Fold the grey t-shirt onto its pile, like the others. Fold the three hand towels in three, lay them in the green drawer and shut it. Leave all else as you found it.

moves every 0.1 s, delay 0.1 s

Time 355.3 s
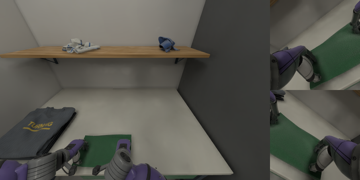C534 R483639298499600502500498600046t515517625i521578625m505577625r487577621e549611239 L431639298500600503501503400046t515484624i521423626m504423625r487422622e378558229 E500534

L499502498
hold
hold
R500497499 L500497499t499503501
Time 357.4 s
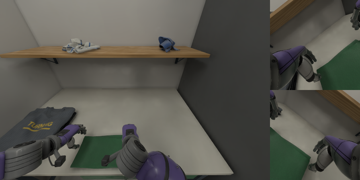C534 R491617307498598519490481598047t515516625i521577626m504577625r487577621e556608246 L430617307502598520491520402046t515484624i521423625m504423626r487422622e375545228 E500534

R500477502502500500500e502476500 L500478502502500500500e501488493
R500470502e502468499 L500470502e502485490
R500471500e501469498 L500471500e502487488
R500473500500500500500e502470498 L500473500500500500500e503491488
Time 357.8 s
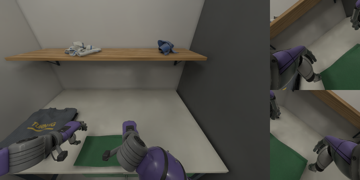C534 R491615312498598522490478597047t515516625i521577626m504577625r487577621e557607251 L430615312502597522491522403046t515484624i521423625m504423626r487422622e375547229 E500534

R500481499e503472495 L500481499e504497488
R500490498499500500500e505474492 L500490498499500500500e506504487
R500499497497500500500e504481492 L500499497497500500500e507510489
R500505498 L500505498e505510494
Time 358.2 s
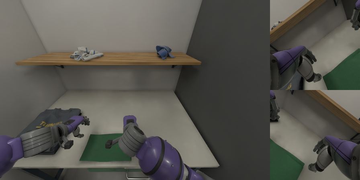C534 R491616321498598522490478597047t515516625i521577626m504577625r487577621e558605258 L430615321502597522491522403046t515484624i521423625m504423626r487422622e376554233 E500534

hold
hold
hold
R508488506503500500500 L500492503502501500500
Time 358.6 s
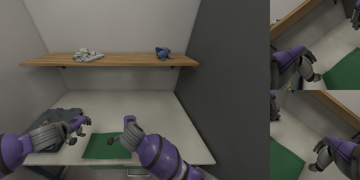C534 R491619323498598519490481598047t515516625i521577626m504577625r487577621e558605259 L430619322502598520491520402046t515484624i521423625m504423626r487422622e378559234 E500534

R516479511505500500500 L501487506503503499500
R521474514506500501500 L502485508504503499500
R520475514505500501500 L503486508504503499500
R520474515505500500500 L503485508504503500500
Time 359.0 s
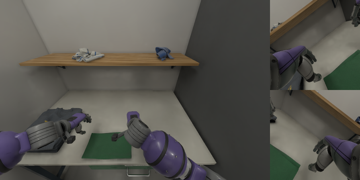C534 R496613326497597524490475596047t515516625i521577626m504577625r487577621e562603261 L431615324503597523489523403046t515484624i521423625m504423626r487422622e377557234 E500534

R520475514505500500500 L503484507504503500500
R520474514506500501500 L503485507504503499500
R520474514506500501500 L504485507504503499500
R519473514506500500500e516489510 L504486507504503499500
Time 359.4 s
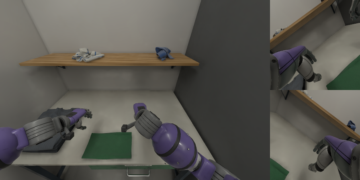C534 R504602332496595532490468594047t515516625i521577626m504577625r487577621e568600264 L432609328505596528485529405046t515484624i521423625m504423626r487422622e377555235 E500534

R519473514506500500500 L505485507504504499500
R520472514506500500500 L505486507504504499500
R520473513505500501500 L506485507504503499500
R520473513505500501500 L506485507504503499500
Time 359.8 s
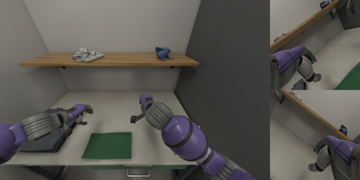C534 R512591338496592539490460591047t515516625i521577626m504577625r487577621e574596267 L434603331508594533480534408046t515484624i521423625m504423626r487422622e377554236 E500534

R519472513506500501500 L506485506504503499500
R519472513506500500500 L506486506504503499500
R519472513506500500500 L506486506504503499500
R519472513506500500500 L507486506504503500500
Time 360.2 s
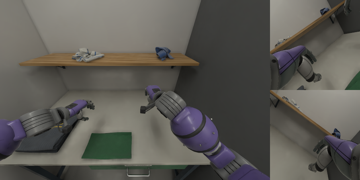C534 R520579344495588546491453588047t515516625i521577626m504577625r487577621e579591270 L437597333510592538477539411046t515484624i521423625m504423626r487422622e377554237 E500534

R519472513505500501500 L507486506504503500500
R519471513 L507486506504504499500
R519470513500500500500e511480514 L507487506504504498500
R519470513499500500500 L508487506504503498500
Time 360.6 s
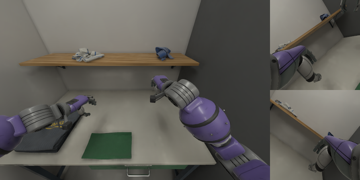C534 R528568349494585552491448585047t515516625i521577626m504577625r487577621e583586273 L440591336513590542473544414046t515484624i521423625m504423626r487422622e377555238 E500534

R519471513498500500500 L509487506503503498500
R519469513498500500500 L510485505503504499500
R518469513 L509486505503504499500
R518469513499500500500 L510487505504503499500
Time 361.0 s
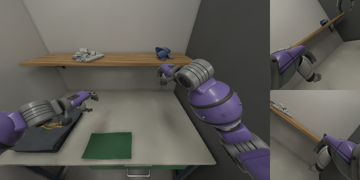C534 R535555354494587550490450586047t515516625i521577626m504577625r487577621e586577279 L443585338517587546470549418046t515484624i521423625m504423626r487422622e378556240 E500534

R518470512498500500500 L511487506504503498500
R519468512 L512486506503504498500
R518468512499500500500 L512486505503504499500
R518468512499500500500 L513487505503503499500
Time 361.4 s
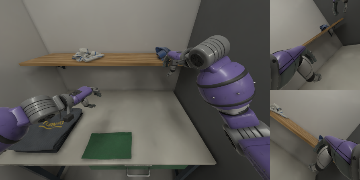C534 R543543360495588548490452587047t515516625i521577626m504577625r487577621e588568284 L448580341521585549467553422046t515484624i521423625m504423626r487422622e379557243 E500534

R518468512498500499500 L514487504503503498500
R518467512498500499500 L514487505503504498500
R517467512 L514487505504504499500
R517468512499500500500 L514487505504503499500
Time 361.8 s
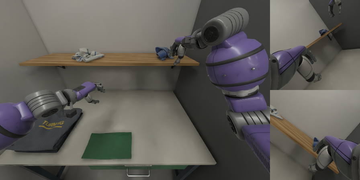C534 R550529365495589545490455589047t515516625i521577626m504577625r487577621e588557289 L454574343525582551464557426046t515484624i521423625m504423626r487422622e381559247 E500534

R516469511499501500500 L514488504503503499500
R511479507 L509491502502502499500
R504493502500500500500
hold
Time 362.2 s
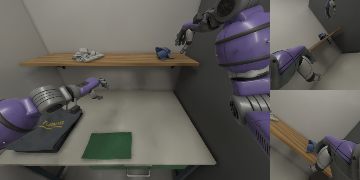C534 R556518369495590544490456589047t515516625i521577626m504577625r487577621e587547292 L459569344528580554462561430046t515484624i521423625m504423626r487422622e383562251 E500534

L500500500
B501500500
B508499500
R500500501 B521496501
